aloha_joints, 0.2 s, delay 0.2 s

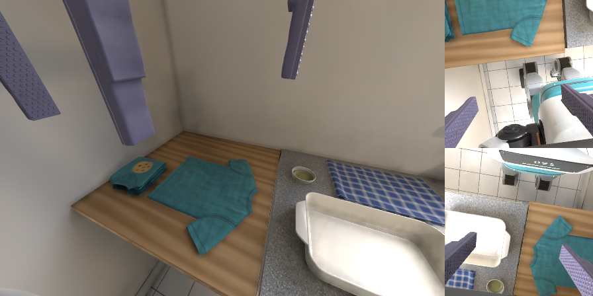R joints 164 7 -116 66 -18 111 -124, 303 -36 423, 0 0 -100, 0 100 0, 128. L joints 170 43 -109 101 -25 115 -116, 226 205 382, 0 0 -100, 0 -100 0, 128. Torso joints 336. Base. Head 22 32. Camera 153 34 427, 79 32 -53, 38 -93 0
[2.959, 0.743, -1.901, 1.757, -0.443, 2.010, -2.033, 1.00, 2.865, 0.114, -2.032, 1.160, -0.319, 1.938, -2.170, 1.00, 0.336, 0.000, 0.000, 0.000, 0.385, 0.557]

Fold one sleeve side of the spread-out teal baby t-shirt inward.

[2.958, 0.738, -1.901, 1.755, -0.443, 2.009, -2.032, 1.00, 2.866, 0.119, -2.033, 1.165, -0.320, 1.936, -2.171, 1.00, 0.336, 0.013, 0.001, 0.199, 0.385, 0.557]
